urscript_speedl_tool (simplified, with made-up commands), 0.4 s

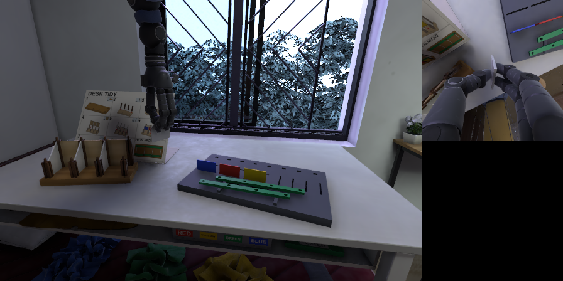R -162 174 694, 2 100 -2, 73 -3 -68, 0, tips 0 -12 177, 15 10 178, -15 11 178. Base. Camera 367, 0 31 95, 100 -1 0

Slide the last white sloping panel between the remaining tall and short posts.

speedl(in_tool([-0.056, -0.090, -0.017, -0.01, 0.02, -0.69]), a=5)
rq_move(255)
set_thumb([0.000, 0.000, 0.000])
set_index([0.000, 0.000, 0.000])
set_middle([0.000, 0.000, 0.000])
set_base([0.000, 0.000, 0.000])
